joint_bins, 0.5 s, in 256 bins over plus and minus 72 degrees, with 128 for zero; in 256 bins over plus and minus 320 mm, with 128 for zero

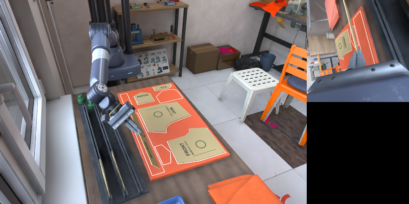R joints 16 71 35 52 58 -26, 804 -56 818, 53 54 -65, -1 -77 -64, 2. Torso joints 383. Base. Camera 1413 -226 1450, -74 29 -61, 36 93 0

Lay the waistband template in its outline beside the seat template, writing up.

129 132 129 139 131 125 0 128 128 128 128
